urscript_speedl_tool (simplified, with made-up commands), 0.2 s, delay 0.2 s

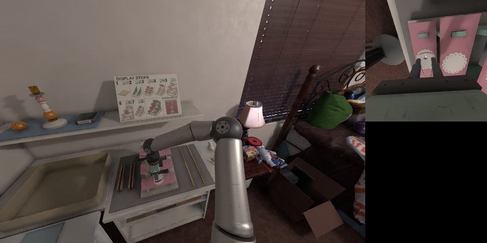R -153 628 452, 0 100 0, -26 0 97, 26. Camera 745, 0 51 86, 100 0 0

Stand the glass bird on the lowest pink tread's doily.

speedl(in_tool([0.000, -0.005, 0.019, 0.00, 0.00, -0.02]), a=5)
rq_move(205)
